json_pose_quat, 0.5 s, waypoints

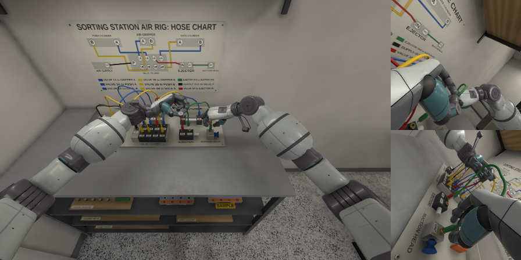R 734 -87 99, 40 17 -90, 13 96 24, 22, tips 22 37 154, 34 78 154, 9 80 155. L 689 33 225, -33 -92 -20, -91 37 -21, 0, tips 24 -47 134, 28 -65 136, 9 -56 78. Base. Head 0 45. Camera 117 0 665, 71 0 -71, 0 -100 0
{"right": {"position": [0.734, -0.087, 0.099], "rotation": [0.196, 0.088, 0.971, 0.103], "gripper": 0.022, "thumb": [0.022, 0.037, 0.154], "index": [0.034, 0.078, 0.154], "middle": [0.009, 0.080, 0.155]}, "left": {"position": [0.689, 0.033, 0.225], "rotation": [0.476, 0.376, -0.677, 0.416], "gripper": 0.000, "thumb": [0.024, -0.047, 0.134], "index": [0.028, -0.065, 0.136], "middle": [0.009, -0.056, 0.078]}, "base": [0.000, 0.000, 0.000], "head": [-0.001, 0.785]}

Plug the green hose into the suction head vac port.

{"right": {"position": [0.734, -0.087, 0.100], "rotation": [0.195, 0.084, 0.974, 0.083], "gripper": 0.020, "thumb": [0.022, 0.038, 0.154], "middle": [0.009, 0.079, 0.155]}, "left": {"position": [0.688, 0.034, 0.224], "thumb": [0.027, -0.070, 0.119], "index": [0.033, -0.043, 0.121]}}
